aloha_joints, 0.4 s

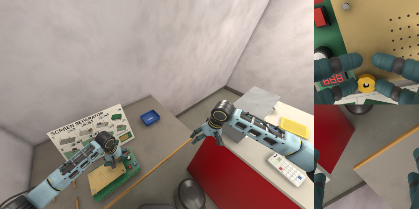R joints 47 61 -56 116 70 -94 -42, 418 -257 255, 0 0 -100, 0 100 0, 112, tips 19 -66 131, 19 66 131, -19 66 131, -19 -66 131. L joints 7 40 -32 106 42 -92 -32, 365 235 96, -8 -4 -100, -39 92 0, 9, tips 18 13 107, 19 -12 106, -19 -17 109, -19 17 109. Torso joints 920. Base. Head 0 43. Camera 137 0 775, 73 0 -68, 0 -100 0
[0.118, 0.701, -0.556, 1.854, 0.725, -1.597, -0.563, 0.08, 0.018, 0.013, 0.107, 0.019, -0.012, 0.106, -0.019, -0.017, 0.109, -0.019, 0.017, 0.109, 0.816, 1.068, -0.972, 2.024, 1.227, -1.638, -0.736, 1.00, 0.019, -0.066, 0.131, 0.019, 0.066, 0.131, -0.019, 0.066, 0.131, -0.019, -0.066, 0.131, 0.920, 0.000, 0.000, 0.000, 0.000, 0.751]

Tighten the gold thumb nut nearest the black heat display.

[0.262, 0.838, -0.766, 1.853, 0.795, -1.538, -1.400, 0.07, 0.018, 0.013, 0.107, 0.019, -0.012, 0.106, -0.019, -0.012, 0.106, -0.019, 0.012, 0.106, 0.816, 1.067, -0.972, 2.023, 1.227, -1.638, -0.736, 1.00, 0.019, -0.066, 0.131, 0.019, 0.066, 0.131, -0.019, 0.066, 0.131, -0.019, -0.066, 0.131, 0.920, 0.000, 0.000, 0.000, -0.001, 0.751]
